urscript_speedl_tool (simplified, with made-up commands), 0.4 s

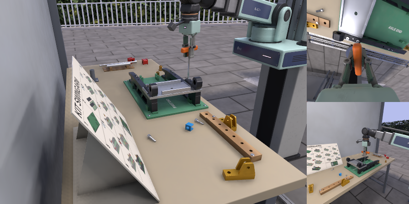R 143 226 950, 2 100 1, -62 0 78, 16. Base. Camera 1237, -1 43 91, 100 3 0

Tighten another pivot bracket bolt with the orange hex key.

speedl(in_tool([-0.004, 0.009, -0.002, 0.04, -0.02, 2.01]), a=5)
rq_move(255)
set_base([0.000, 0.000, 0.000])
